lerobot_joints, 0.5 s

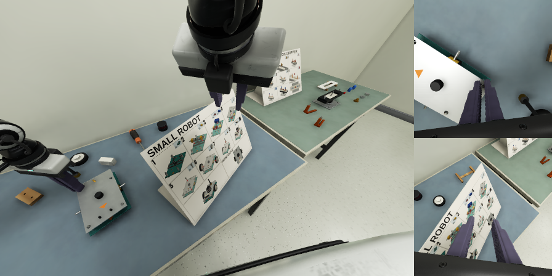R joints 136 24 -98 116 -78 99 116, 416 -123 1203, 50 -29 -82, -51 -86 0, 36. L joints 90 68 -100 99 -92 80 -166, 449 385 910, 0 1 -100, 30 95 1, 8. Torso joints 403. Base. Camera 149 -16 1374, 68 -14 -72, -20 -98 0
{"right_j1.pos": 136.0, "right_j2.pos": 23.6, "right_j3.pos": -97.8, "right_j4.pos": 115.6, "right_j5.pos": -78.3, "right_j6.pos": 99.2, "right_j7.pos": 116.1, "right_grip.pos": 28, "left_j1.pos": 89.7, "left_j2.pos": 67.5, "left_j3.pos": -100.3, "left_j4.pos": 98.8, "left_j5.pos": -92.2, "left_j6.pos": 79.8, "left_j7.pos": -166.1, "left_grip.pos": 6, "t1.pos": 403.0, "forward.pos": 0.0, "left.pos": 0.0, "turn_left.pos": 0.0}

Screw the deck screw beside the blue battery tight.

{"right_j1.pos": 135.9, "right_j2.pos": 23.5, "right_j3.pos": -97.8, "right_j4.pos": 115.5, "right_j5.pos": -78.4, "right_j6.pos": 99.2, "right_j7.pos": 116.1, "right_grip.pos": 28, "left_j1.pos": 89.6, "left_j2.pos": 67.0, "left_j3.pos": -100.3, "left_j4.pos": 98.2, "left_j5.pos": -91.9, "left_j6.pos": 80.1, "left_j7.pos": -165.7, "left_grip.pos": 18, "t1.pos": 402.9, "forward.pos": 0.0, "left.pos": 0.0, "turn_left.pos": 0.0}
